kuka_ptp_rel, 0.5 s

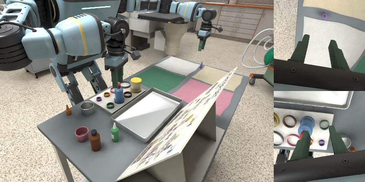R joints 104 39 -83 118 82 -94 59, 426 -145 146, 0 0 -100, 33 -94 0, 38. L joints 107 69 -86 70 89 -84 1, 514 576 135, 0 0 -100, -1 -100 0, 40. Torso joints 411. Base. Camera 837 -552 472, -51 67 -54, 78 62 3

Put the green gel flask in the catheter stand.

R: PTP_REL {A1 1.73, A2 5.22, A3 -1.01, A4 -6.65, A5 1.43, A6 2.18, A7 -31.26}
R: GRIP(47.6)
L: PTP_REL {A1 -0.08, A2 -0.04, A3 -0.04, A4 -0.05, A5 0.01, A6 0.06, A7 0.00}
